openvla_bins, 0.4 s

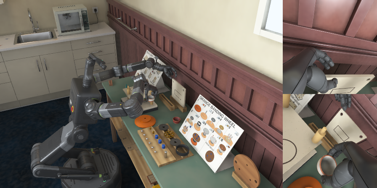R 70 28 1824, 4 86 51, 78 -35 52, 48, tips 15 16 124, 24 80 125, 6 79 125, -10 41 60, -22 40 54. L 257 -142 1969, 48 82 -31, -86 37 -36, 31, tips 15 -23 124, 24 -70 125, 6 -70 125, -10 -40 66, -21 -39 59. Base. Camera 1120, -4 -86 -51

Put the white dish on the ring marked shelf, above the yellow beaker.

80 90 151 128 128 128 120 128 127 128 128 128 128 128 128 128 128 127 131 128 127 129 128 128 129 128 128 128 83 128 128 128 128 128 128 128 128 128 128 128 128 128 128 128 128 128 128
